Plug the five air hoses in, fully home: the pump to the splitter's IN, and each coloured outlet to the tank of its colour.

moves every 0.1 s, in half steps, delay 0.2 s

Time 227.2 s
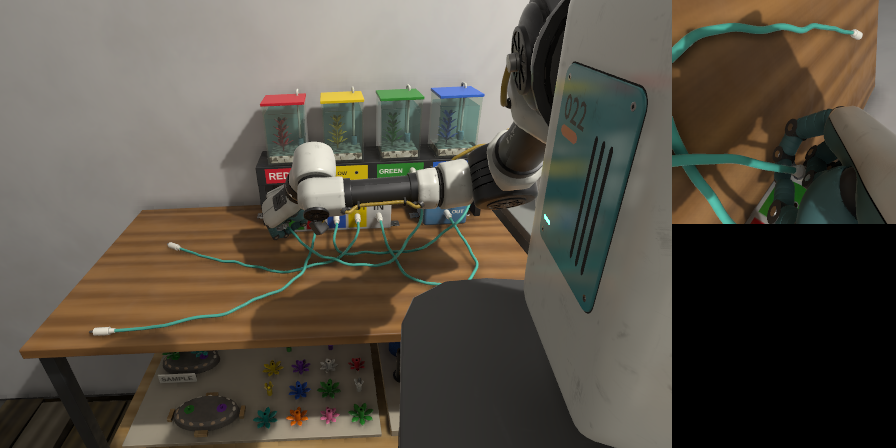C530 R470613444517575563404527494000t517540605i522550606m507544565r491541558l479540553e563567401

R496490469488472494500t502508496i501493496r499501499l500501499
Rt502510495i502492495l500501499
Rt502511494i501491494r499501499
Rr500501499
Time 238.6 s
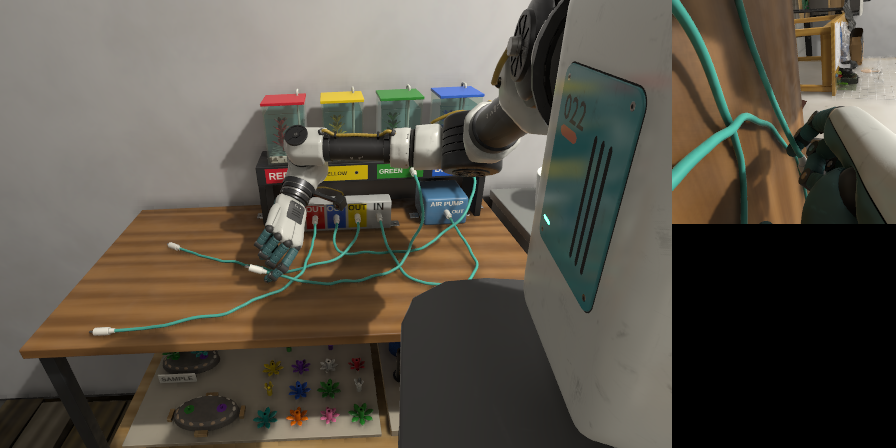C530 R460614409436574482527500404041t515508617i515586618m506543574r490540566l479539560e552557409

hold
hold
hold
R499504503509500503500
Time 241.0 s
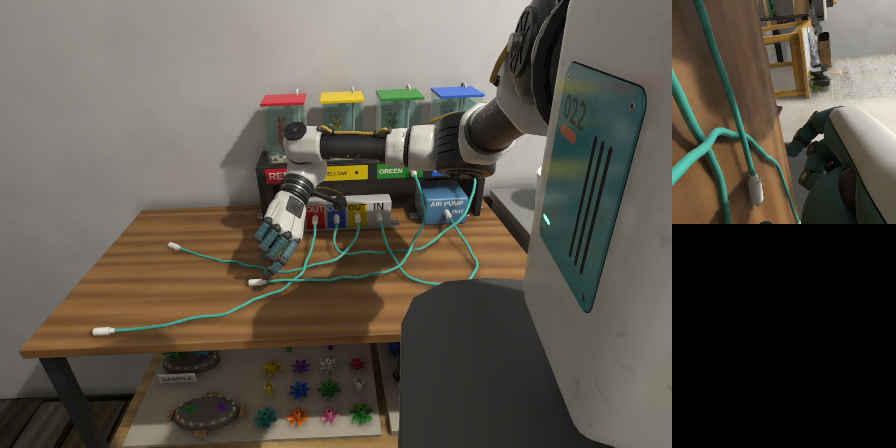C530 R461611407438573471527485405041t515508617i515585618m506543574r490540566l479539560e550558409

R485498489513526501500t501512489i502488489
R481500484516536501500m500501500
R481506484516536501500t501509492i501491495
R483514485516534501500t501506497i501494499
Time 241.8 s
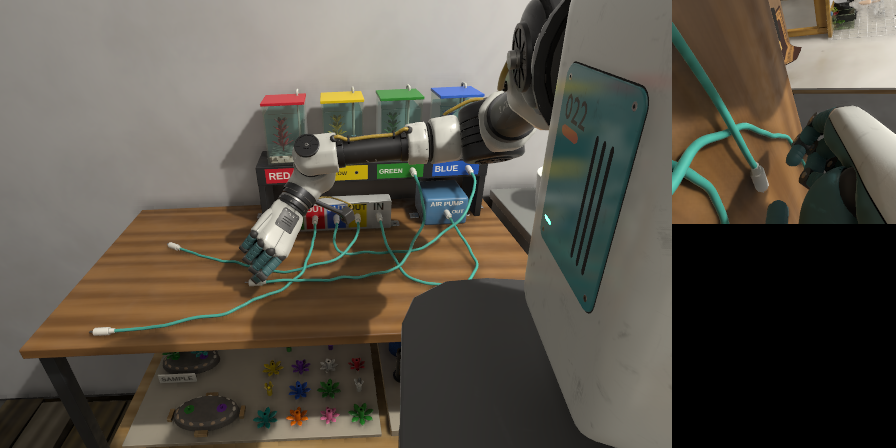C530 R455614404434575503494499400018t517523606i517569608m506544574r490540566l479539560e561553411

hold
Rt500501500i500498499m500500499r500500499l500500499
R499504498i500499500m500499500r500501500l500499500
R498516497t500502499i500497499m500500499r500500499l500500499
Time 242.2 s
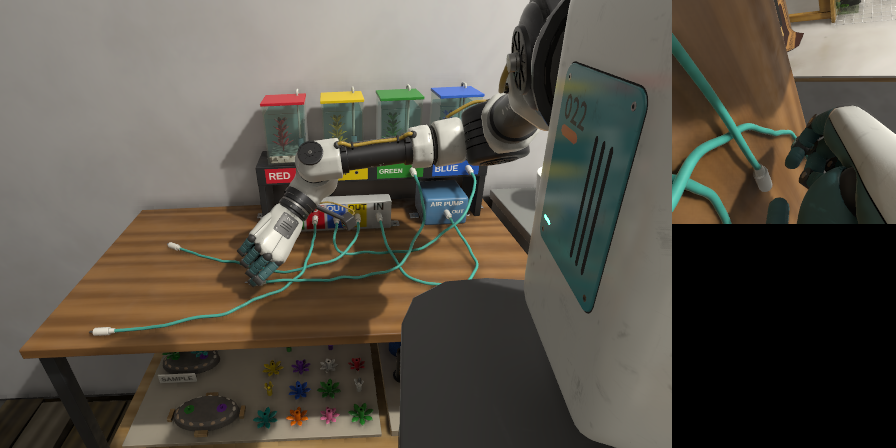C530 R455615404433574505492500400015t517525606i517567607m506544574r490540566l479539560e561553411

R497524495502502499500t500501500i500499500m500500501r500500501l501500500
R498524497t500503500i500498500m500500499r500500499l501500499
R501518497t500500501i499502501m500500501r500500501l500500501
R501512497i500502501
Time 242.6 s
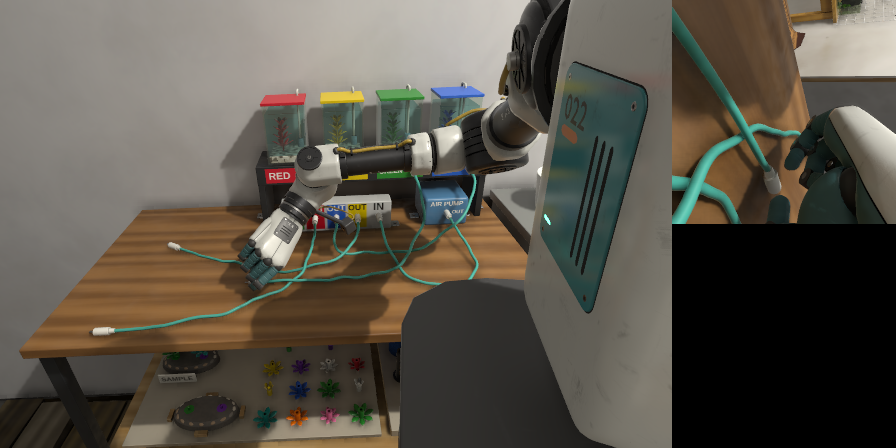C530 R455618404434575506491500400013t517527606i518565607m506544574r490540566l479539559e560559408

R501506497
hold
R502502499500500500500
Rt501505500i500496501
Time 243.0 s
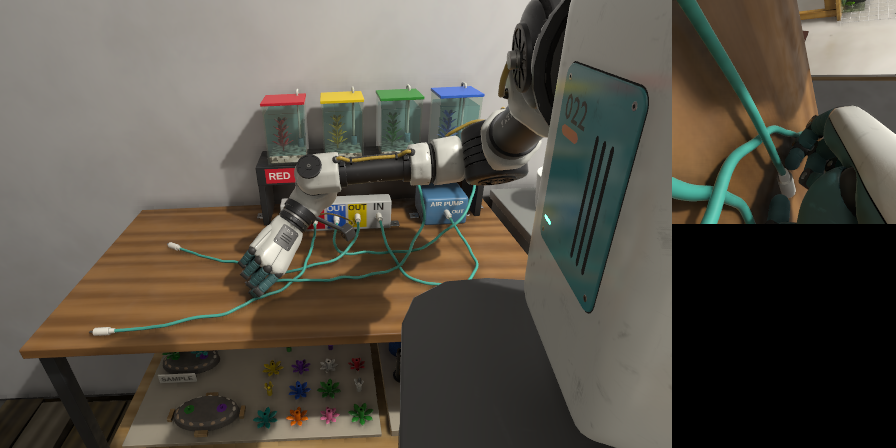C530 R455621404434574506491500400013t517527606i518566607m506543574r490540566l478539560e560560407

hold
hold
Ri501495500
Rt500502500i501495500
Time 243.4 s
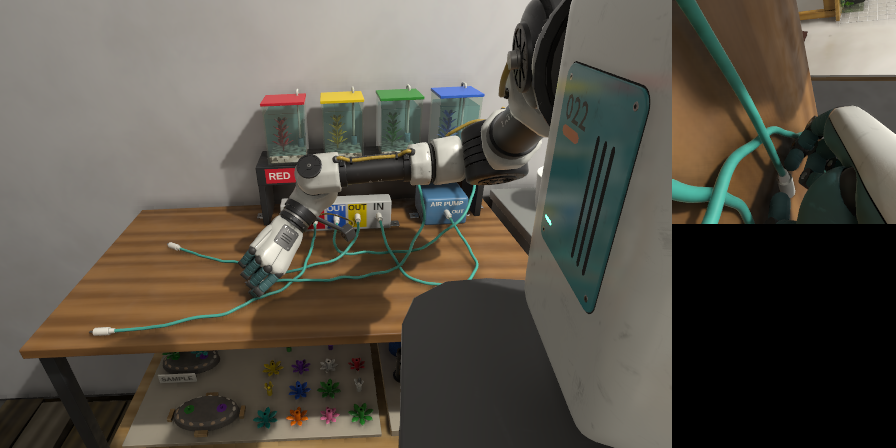C530 R455621404433574506492500400009t517530606i518564608m506543574r490540566l478539560e560560407

Ri501495500
Rt500497500i500495500
Ri500495500
hold
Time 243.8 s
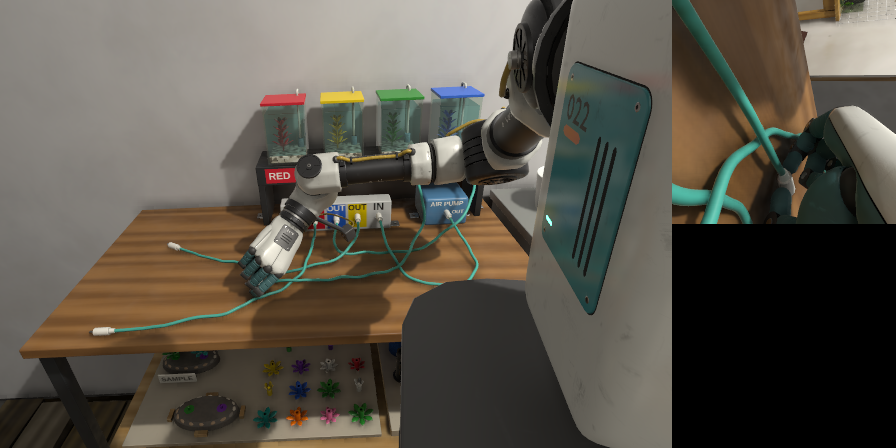C530 R455620403433574506492500400005t517533606i518561608m506543574r490540566l478539560e560560407

Ri500495500
hold
Ri500495500
Rt500502500i500499500r500500499l501500499
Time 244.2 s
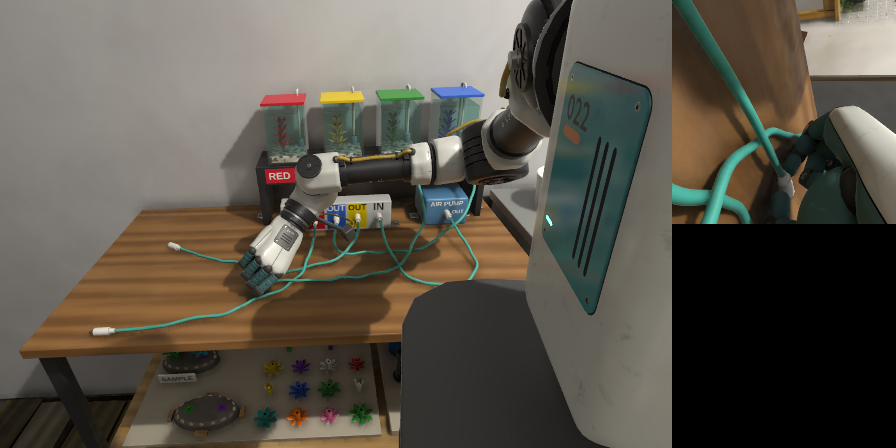C530 R455620403433574506492500400006t517529606i518558608m506543574r490540566l478539560e560560407

Rt501505499i501497499m500500498r500500498l501500498
Rt501507497i501495497m500500497r500500497l501500497
Rt501505498m500500497r500500497
R501502502t500505498i501493497m500500497r500500497l501500497
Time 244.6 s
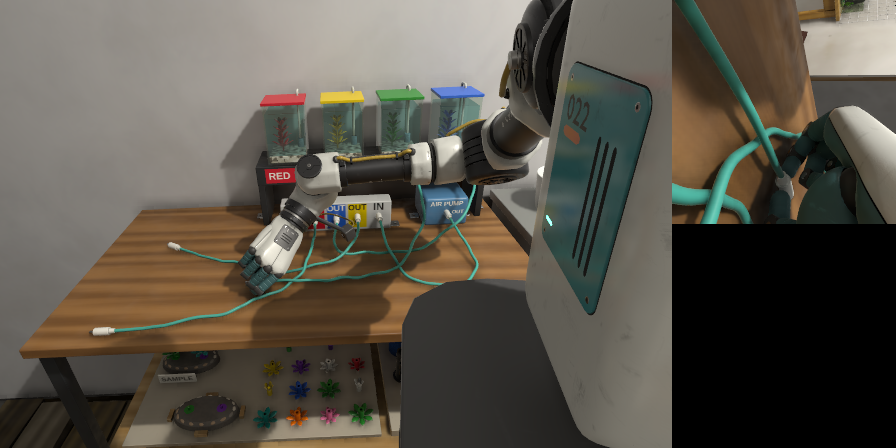C530 R455620403433574506492500400003t518532606i519557607m506544573r490540565l479539559e560560407

R500496500m500500497r500500497
R500488500t500504498m500500497r500500497l500500498
R500480500m500500497r500500497l500500498
R499474498t500502498i501495497m500500497l500500498
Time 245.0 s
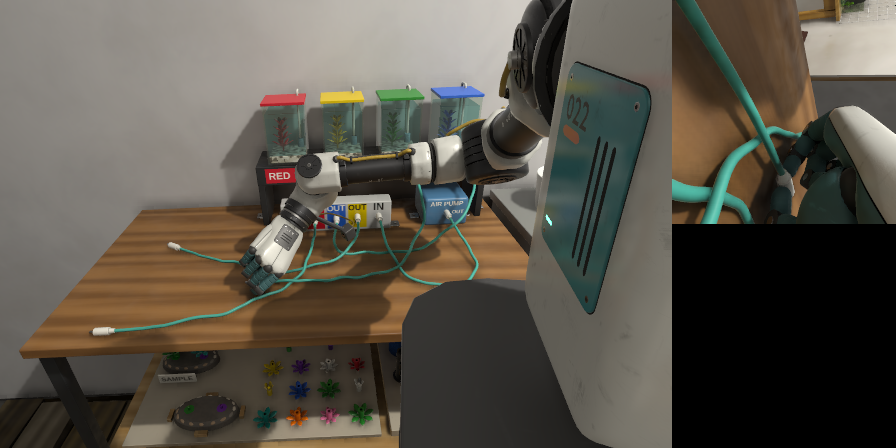C530 R455620404434575506492500400002t518533606i518557608m506544570r490540562l479539556e560560407

R501472497t500500499i501496498m500500497r500501498l500501498
R501472497m500501498
R501480497m500501500r499502500l500501500
Rm500500501
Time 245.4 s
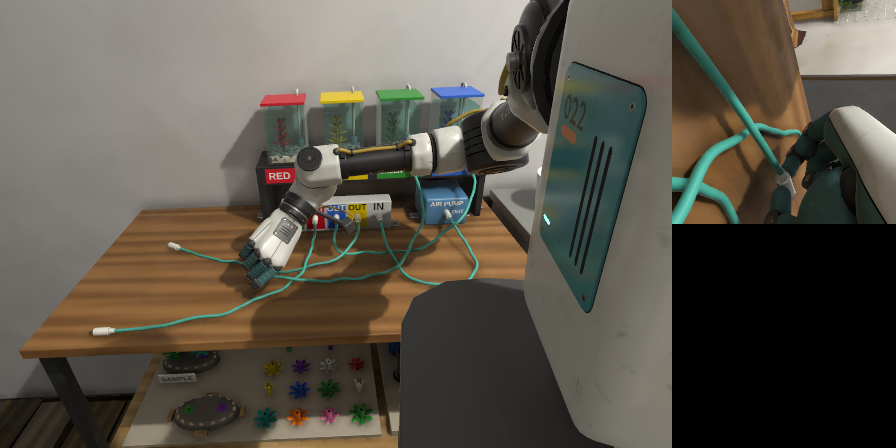C530 R455616404434575506491500400002t518533606i519557608m506544566r491540559l479540553e561554410

hold
hold
R505488511504506495500t500503498i501494497
R510478522508514487500t500507497i501491495m500500499r500500499
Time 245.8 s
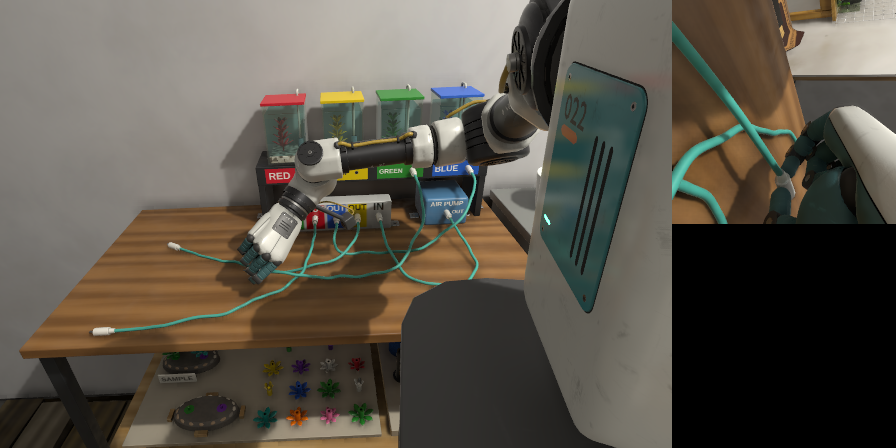C530 R455614404434574506491500400003t518532606i519556608m506544566r490542559l478541553e561553411

R516476533512522482500m500501498r500501498l500501499
R515484536512526479500l500501498
R516488537511530478500i502490494m500501498r500501498
R514490539510532479500
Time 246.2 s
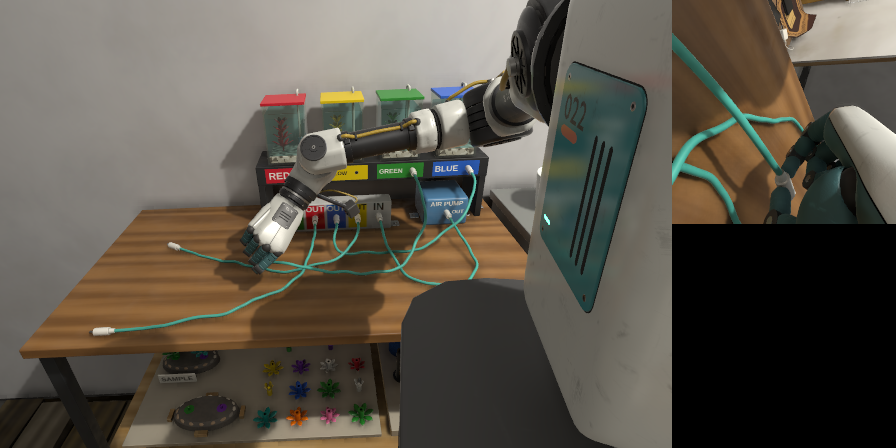C530 R458612411444580519479509403002t518533607i518557608m506545565r490542558l478541552e562544415

R514494539510532479500
R514494539508534480500
R516496537506536484500
R516496537505538487500
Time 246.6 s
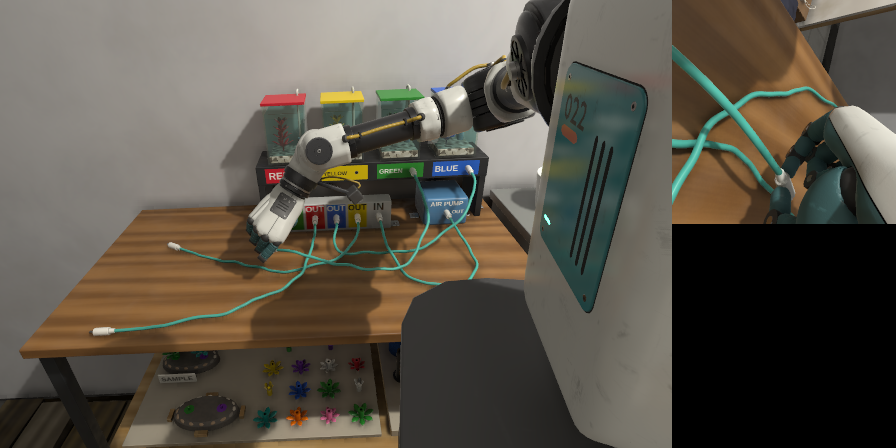C530 R461611419462586535460519410003t518533607i518556608m506545564r490543557l478542551e562540416

R515498536504538488500
R514498534505538489500
R512498531505538494500
R510500529505540497500
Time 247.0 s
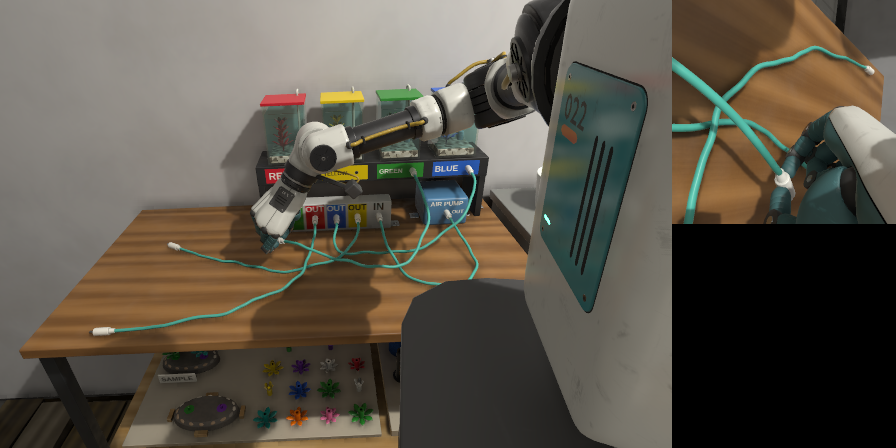C530 R464611427478587544443525422003t518533607i518557608m506545564r490543557l478542551e563539417

R509500528506540501500
R511500526507540503500
R509500523509538503500
R508500522511538505500
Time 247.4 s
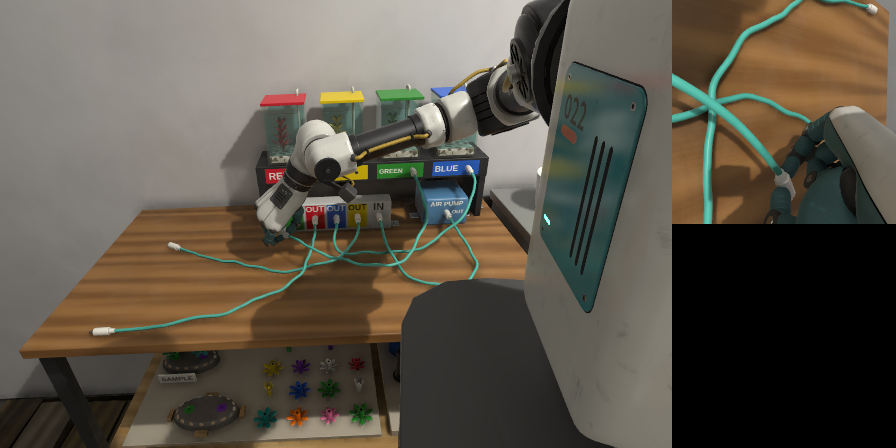C530 R467611434494585551422528444003t518533607i518556608m506545564r490543557l478542551e564542415

R505502521512538506500t500508496i502489494m500500499r500501499
R506502523513536508500t500507496i502490494l500500499
R504504524515536507500
R505504525515534507500
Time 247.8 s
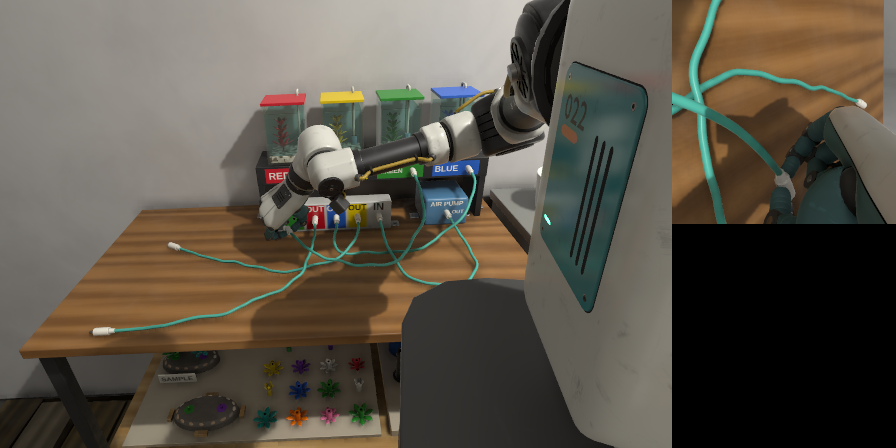C530 R469612439505582558410528468003t518533607i518556608m507545563r490543556l478542551e566552410

R502504528512528506500t500509495i503488493
R500502529511518505500t500508495i503489493
R499502520t499506496i502490494
R500498507504502502500
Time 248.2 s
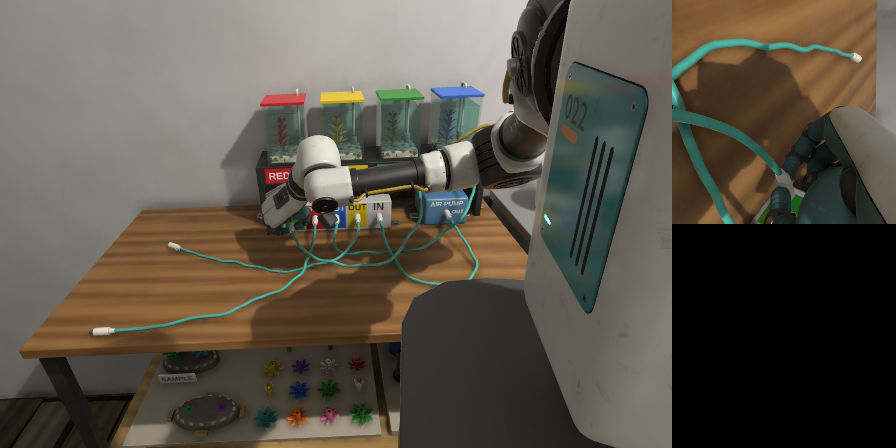C530 R470613444512578562404526487003t518533607i518556608m507545563r490544556l478542550e565561405

Rt501505497
hold
hold
hold
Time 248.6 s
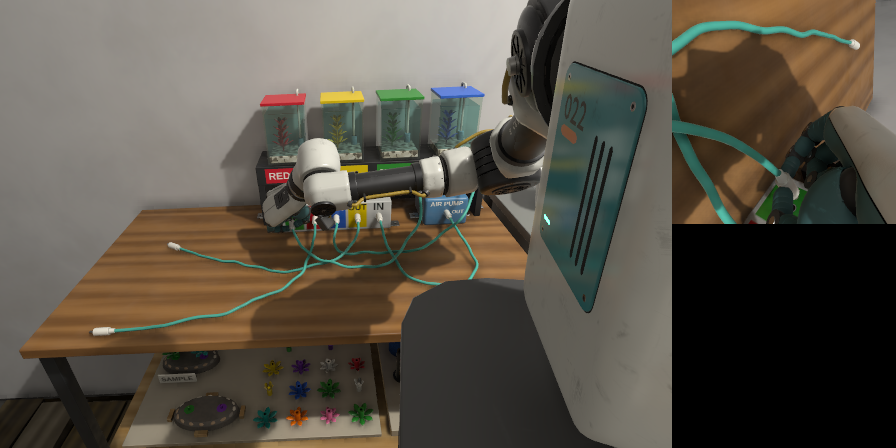C530 R470613446513576563404525489002t517534606i518556608m507545563r490544556l478542550e564563404

hold
R502500496493508497500
R505502497488514496500
R502500496491512497500
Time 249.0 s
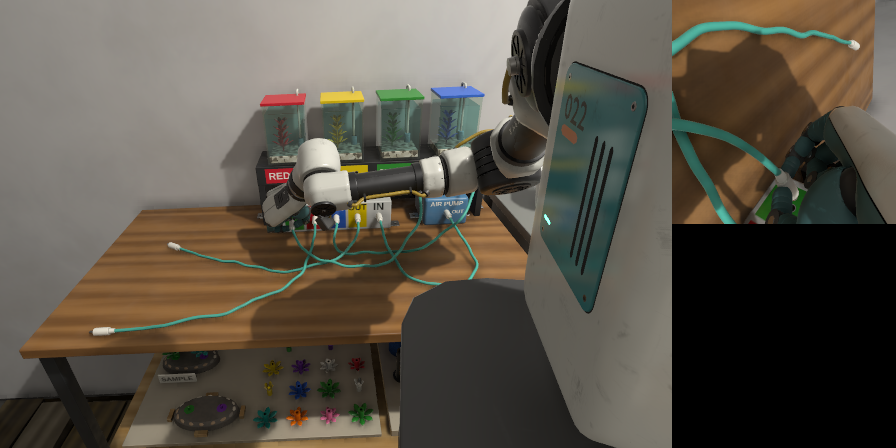C530 R470614446514577562404525491002t517534606i518556608m507545563r490544556l478542550e564563404

hold
hold
hold
R502498503
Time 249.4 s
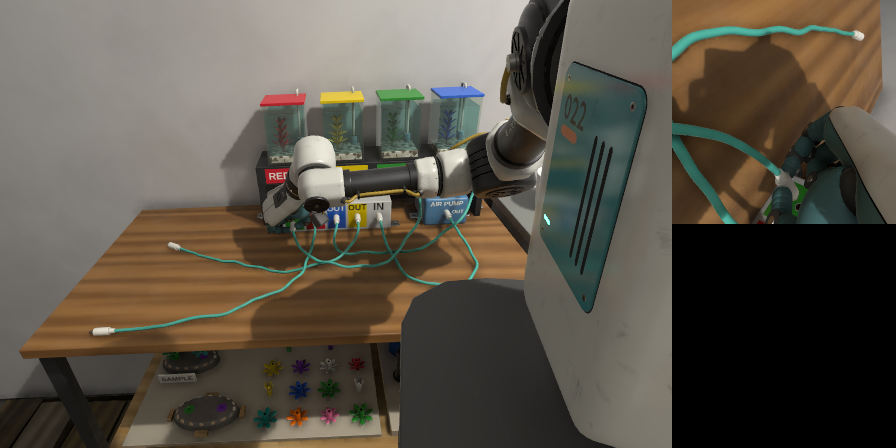C530 R471614446518579558404526494002t517534606i518556608m507545563r490544556l478542550e562564403

R501498509
R500496514
R499496513
R501496512
R500496507
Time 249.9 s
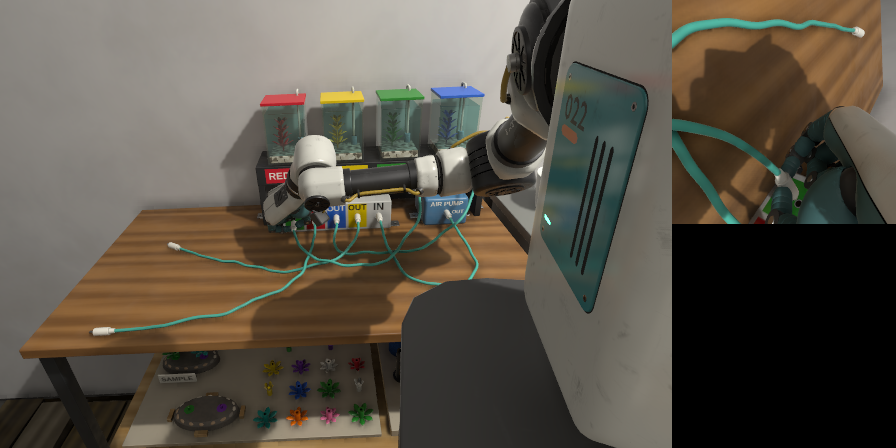C530 R471614448518579558404526494002t517534606i518556608m507545563r490544556l478542550e562563404

R501496504
hold
Rt501506497i503489493
Rt501508496i503487491
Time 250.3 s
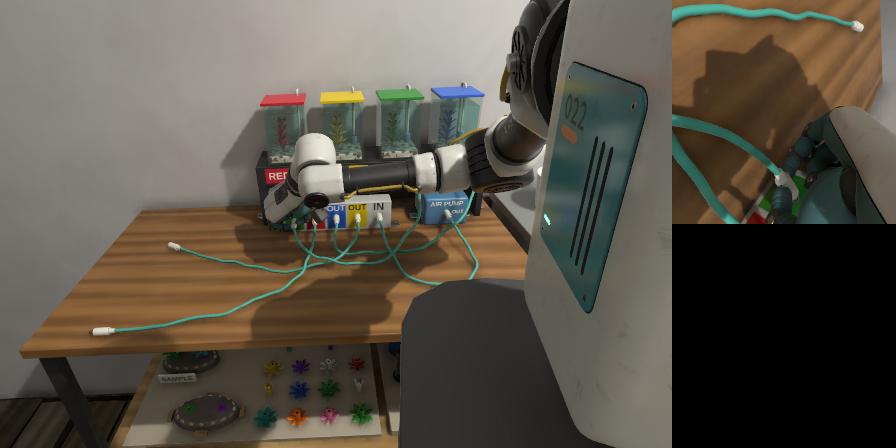C530 R471614449518579558404526494002t517534606i518556608m507545563r490544556l478542550e562563405

Rt500507496i500489492
Rt501505497i496492494
Rt502506497i499490493
Rt502505498i499490494
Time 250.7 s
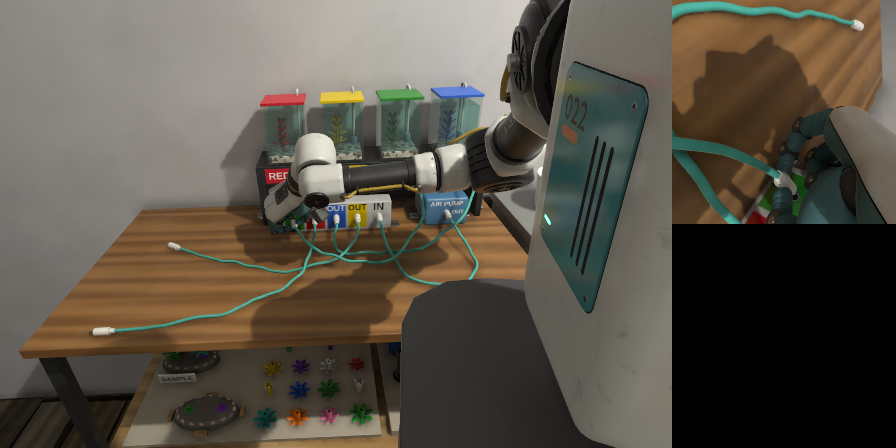C530 R471614450518579558404526494001t517534606i522556608m507545563r490544556l478542550e562563405

Rt502507497i502488493
Rt501509495i502487491
Rt500505497i500490494
Rt500507497i502489493
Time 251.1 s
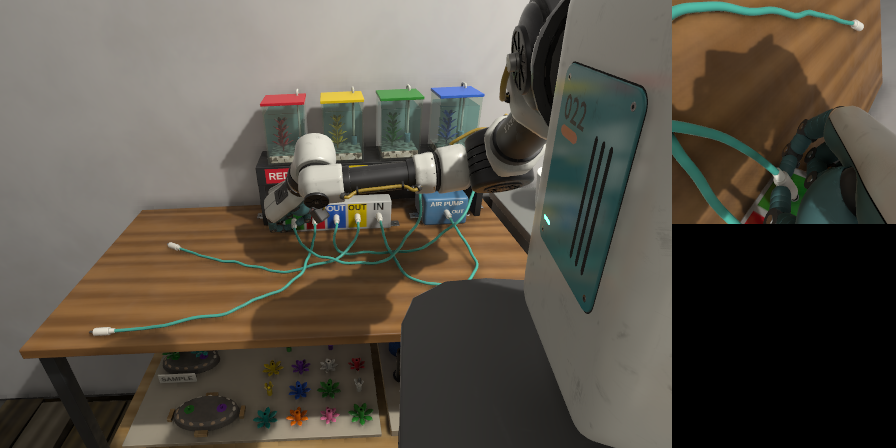C530 R471614450518579558404526494002t518534606i521556608m507545563r490544556l478542550e562562405

Rt500508496i502488492
Rt500509496i502487492
R500496500500498500500
R499494503501492502500t502509496i499488492
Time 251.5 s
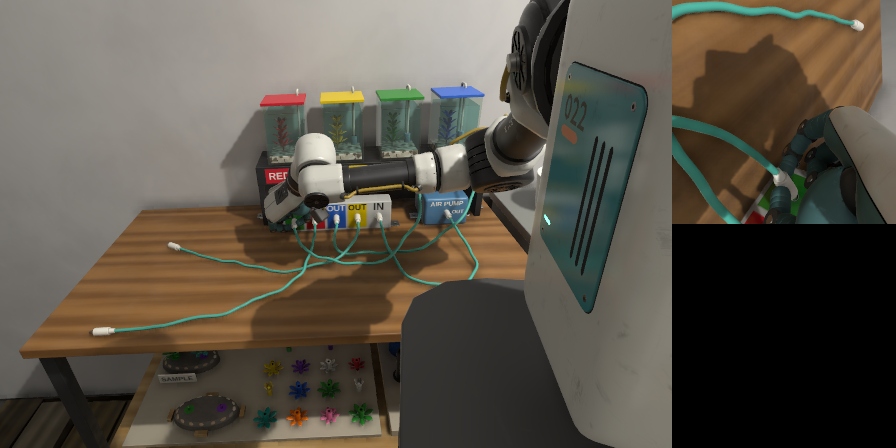C530 R471614450518579558404526495001t518534606i523555608m507545563r490544556l478542550e562562405

R499492506503488501500t502512494i501485490
R500492510503486501500t503514492i503483487
R501490512503486501500t502517490i505481485
R502490513503486501500t501519488i505479483
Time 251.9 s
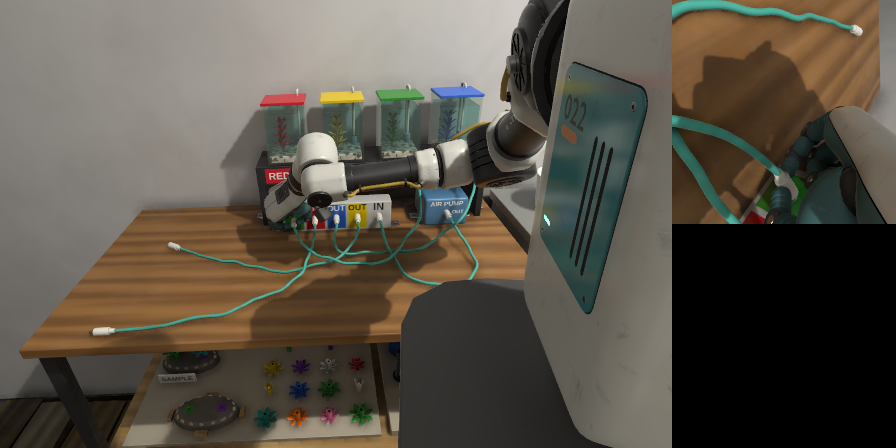C530 R471614450515579559404526490002t518534606i519556608m507545563r490544556l478542550e563560406

R503490515503486501500t501521487i506477482
R502488518504486499500t500522486i506477481
R502488518504488499500
hold
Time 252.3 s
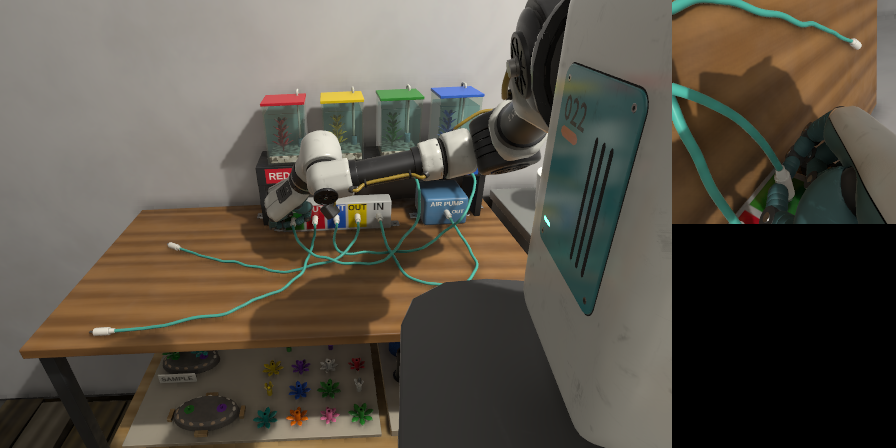C530 R470613451509579561405525481001t522534606i519556607m507545563r490544556l478542550e565555409

Rt498522485i506477483
hold
hold
hold
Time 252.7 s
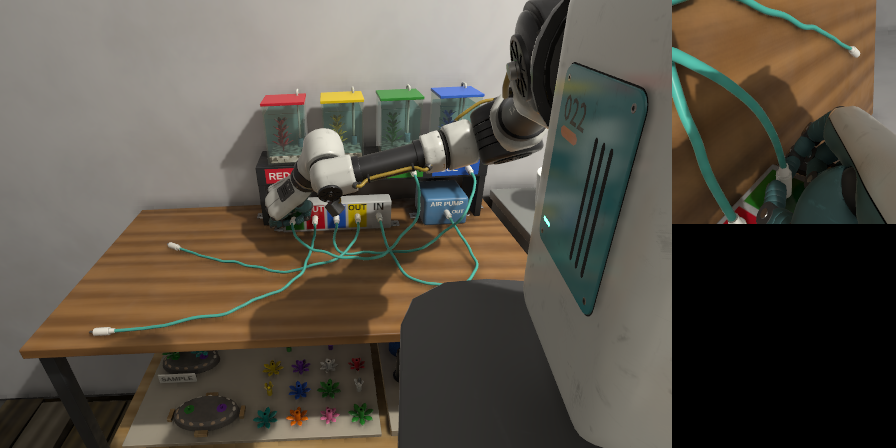C530 R470613452506578562406526476000t524536605i519556607m507545563r490544556l478542550e565552410

hold
R505492514
R505496514
R507500514
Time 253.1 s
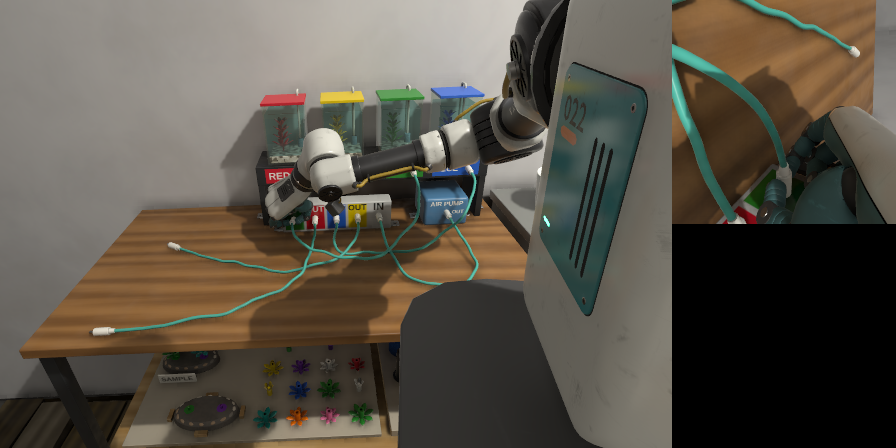C530 R470613452506578562406526476000t524536605i519556607m507545563r490544556l478542550e565552411

R507498514
R507496514
hold
hold
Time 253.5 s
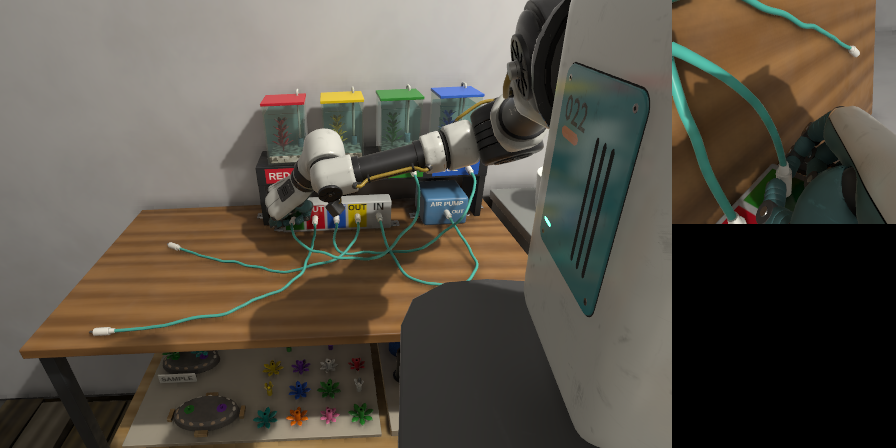C530 R470613452505578562406525476000t525536605i519556607m507545563r490544556l478542550e565552411

R506498513
hold
R507500514
hold
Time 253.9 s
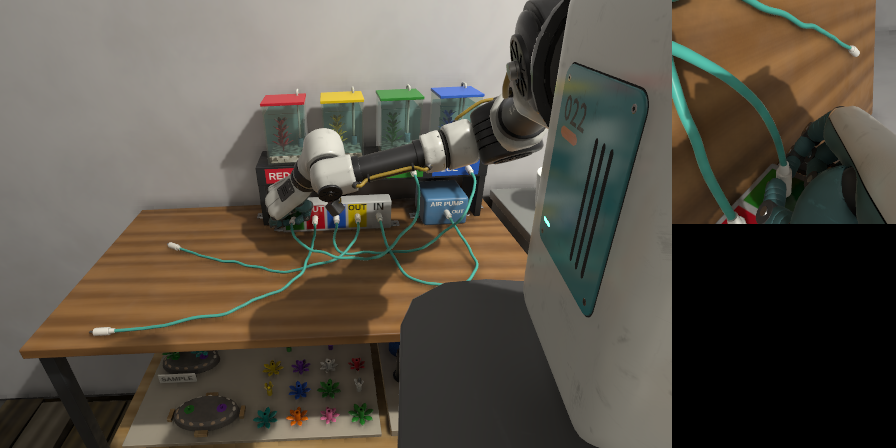C530 R470613452505578562406525476000t525536605i519556607m507545563r490544556l478542550e565552410

R509502516
hold
hold
R509500516
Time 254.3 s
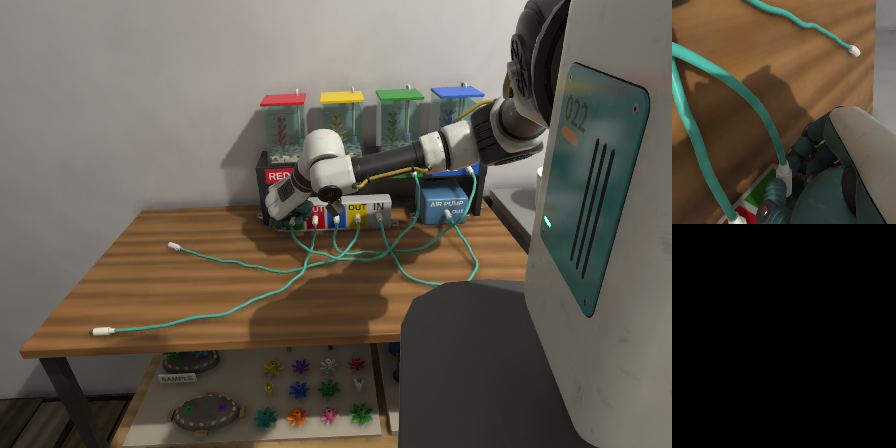C530 R470613452505578562406525476000t525537604i519556607m507545563r490544556l478542550e565553410

hold
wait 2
R509502516
hold
R511502516
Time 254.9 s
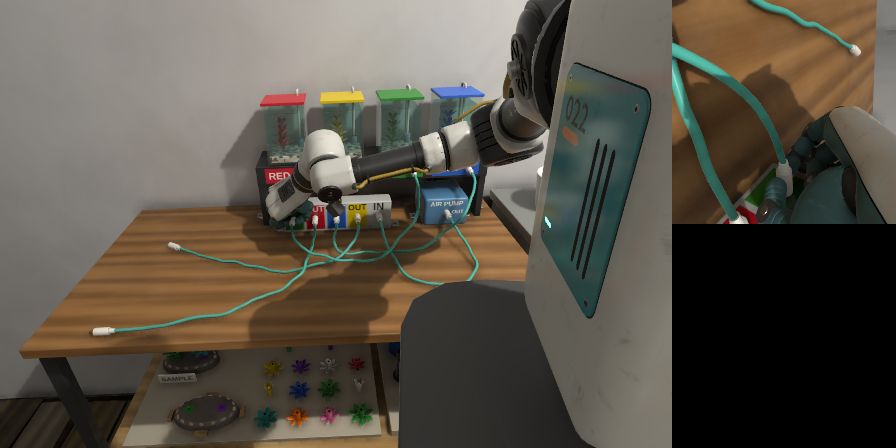C530 R470613452505578562406525476000t525537604i519557607m507545563r490544556l478542550e565553410

R511502516
hold
R510502518
hold
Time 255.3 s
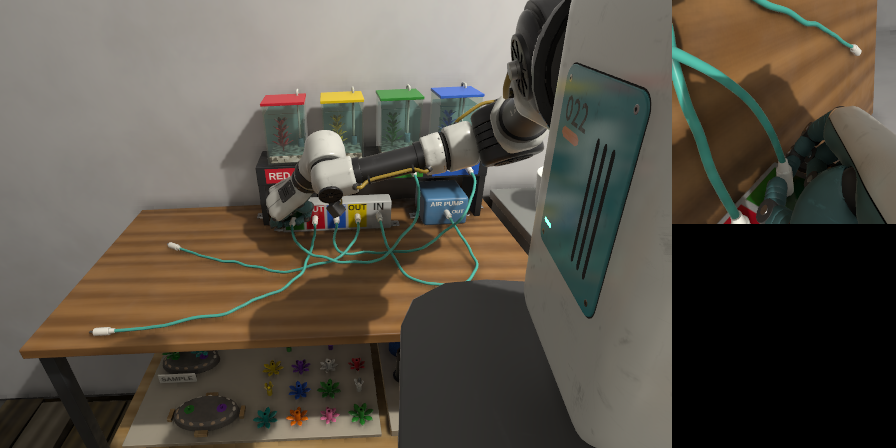C530 R470614453505578562406525476000t525537604i519557607m507545563r490544556l478542550e565553410

hold
R506500513t498515492i504481488
R505498507t499505498i502493497
R502498503t500499500i500501500
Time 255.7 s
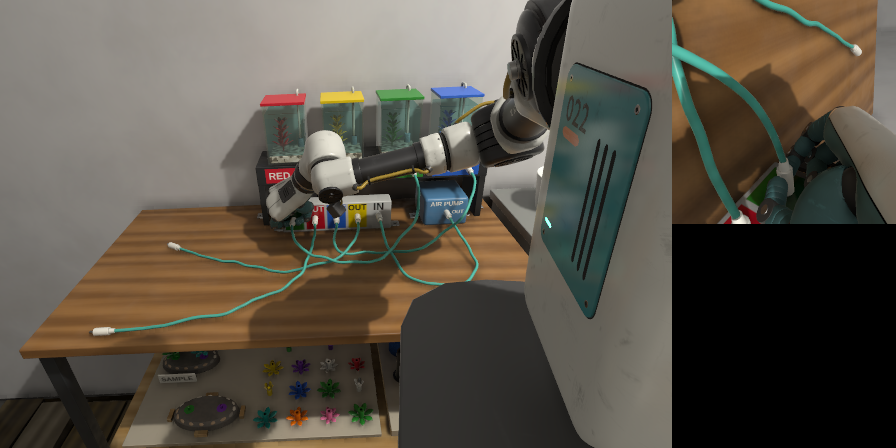C530 R470614453505578563406525476000t525537603i519557607m507545563r490544556l478542550e565553410

R502498499t500497501i499502500
R502498492500508500500t500495501i499504499
R502498482503516501500t496493503i499505499m500499505r500497503l501499503
R500498476504520502500t493494502i499505500m500499506r500498504l500499503
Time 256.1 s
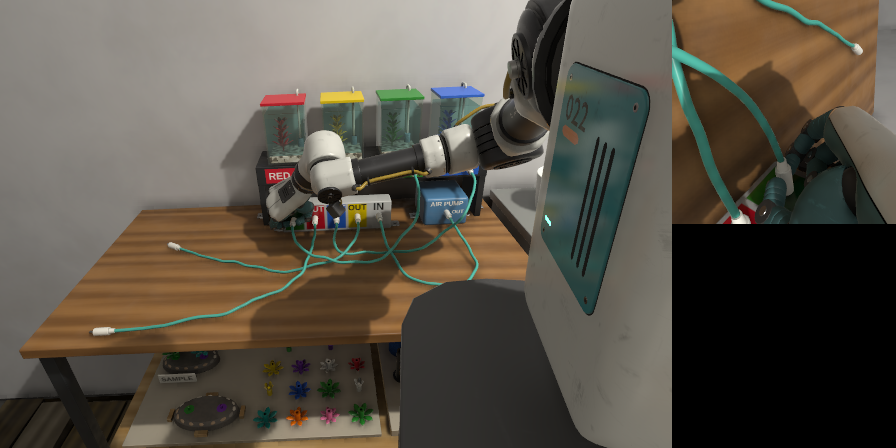C530 R470614453506577563406526477002t526535604i518559608m507545563r490544556l478542550e565555409

R501496473506520501500t495498501i499502500m500500506r500499505l501498506
R501496473506520501500t496501500m500500506r500499503l500499503
R500496476506520501500i500499500m500500505r500500502l501498503
R500498486m500499504r500500502l501499503
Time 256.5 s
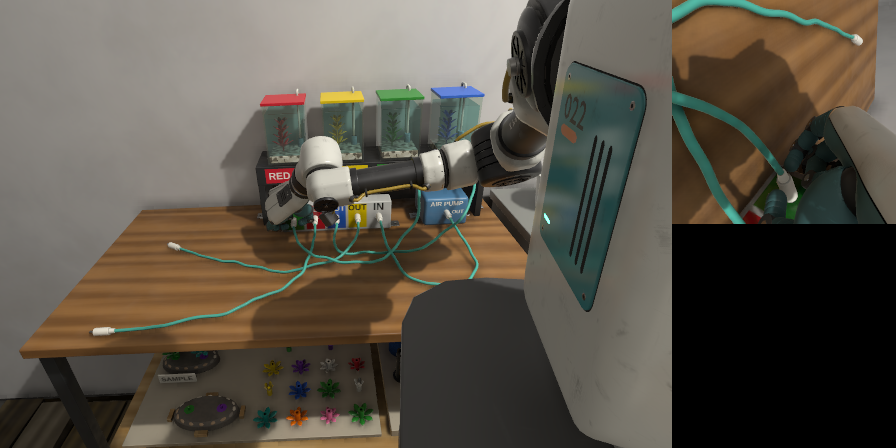C530 R471614449513576564404526488010t520529606i518564608m507544568r490541560l478540554e564561405

R500498493m500500502r500500502
Rr500500502
Rt499500500m500500501r500500502l500500501
Rr500500502
